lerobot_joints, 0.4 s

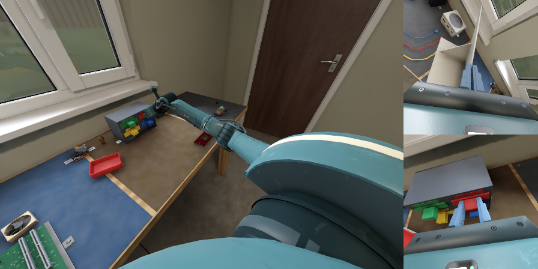R joints 59 30 -40 62 -129 47 0, 747 -262 111, 80 23 -55, 27 -96 -1, 27. L joints 72 131 -27 111 -70 81 56, 241 545 438, 72 27 -64, 66 -56 50, 2. Torso joints 323. Base. Head -42 38. Camera 90 -58 464, 59 -52 -61, -67 -75 0
{"right_j1.pos": 59.1, "right_j2.pos": 29.7, "right_j3.pos": -39.8, "right_j4.pos": 61.6, "right_j5.pos": -129.3, "right_j6.pos": 46.9, "right_j7.pos": -0.3, "right_grip.pos": 24, "left_j1.pos": 71.5, "left_j2.pos": 131.3, "left_j3.pos": -26.9, "left_j4.pos": 110.6, "left_j5.pos": -69.6, "left_j6.pos": 80.5, "left_j7.pos": 56.1, "left_grip.pos": 2, "t1.pos": 322.9, "forward.pos": 0.0, "left.pos": 0.0, "turn_left.pos": 0.0, "pan.pos": -41.8, "tilt.pos": 38.1}

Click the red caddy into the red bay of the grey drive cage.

{"right_j1.pos": 58.6, "right_j2.pos": 29.8, "right_j3.pos": -39.6, "right_j4.pos": 61.9, "right_j5.pos": -129.4, "right_j6.pos": 45.5, "right_j7.pos": -0.3, "right_grip.pos": 35, "left_j1.pos": 71.5, "left_j2.pos": 131.2, "left_j3.pos": -26.9, "left_j4.pos": 110.5, "left_j5.pos": -69.5, "left_j6.pos": 80.4, "left_j7.pos": 56.2, "left_grip.pos": 0, "t1.pos": 322.9, "forward.pos": 0.7, "left.pos": 0.1, "turn_left.pos": 0.1, "pan.pos": -41.8, "tilt.pos": 38.1}
